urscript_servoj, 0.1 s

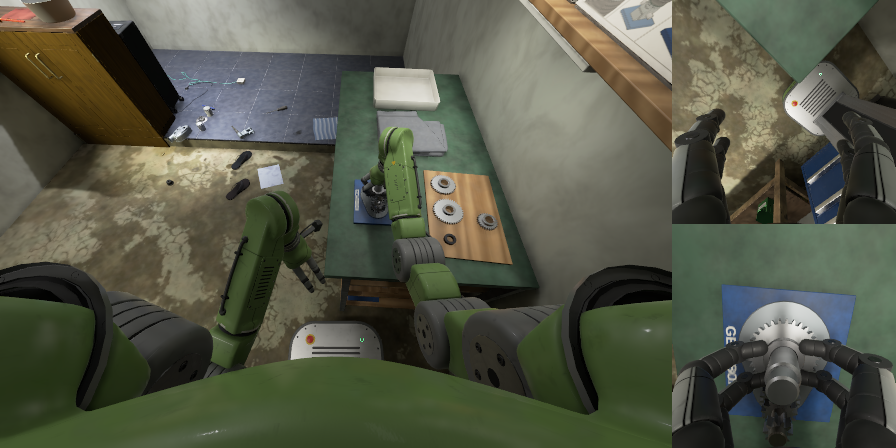R joints -5 16 36 58 135 127 -133, 614 -152 46, 14 2 -99, 5 -100 -1, 30, tips 18 -23 131, 18 23 131, -18 19 131, -18 -19 130. L joints -20 -61 87 94 109 165 166, 307 98 116, -1 -7 -100, -78 -62 5, 126, tips 18 74 147, 18 -74 147, -18 -74 147, -18 74 147. Torso joints 661. Base. Camera 100 0 710, 49 0 -87, 1 -100 0
servoj([-0.0818, 0.2712, 0.6233, 1.0206, 2.3633, 2.2148, -2.3221]) # right
rq_move(195) # right
set_thumb([0.018, -0.023, 0.131]) # right
set_index([0.018, 0.023, 0.131]) # right
set_middle([-0.018, 0.019, 0.131]) # right
set_ring([-0.018, -0.019, 0.130]) # right
servoj([-0.3506, -1.0692, 1.5105, 1.6419, 1.9002, 2.8798, 2.8903]) # left
rq_move(0) # left
set_thumb([0.018, 0.074, 0.147]) # left
set_index([0.018, -0.074, 0.147]) # left
set_middle([-0.018, -0.074, 0.147]) # left
set_ring([-0.018, 0.074, 0.147]) # left
set_torso([0.661])
set_base([0.000, 0.000, 0.0000])

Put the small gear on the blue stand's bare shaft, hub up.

servoj([-0.0831, 0.2731, 0.6116, 1.0205, 2.3742, 2.1986, -2.3112]) # right
rq_move(226) # right
set_thumb([0.018, -0.009, 0.122]) # right
set_index([0.018, 0.002, 0.119]) # right
set_middle([-0.017, 0.002, 0.121]) # right
set_ring([-0.017, -0.001, 0.120]) # right
servoj([-0.3500, -1.0694, 1.5095, 1.6430, 1.9007, 2.8795, 2.8902]) # left
set_base([0.000, 0.000, 0.0002])
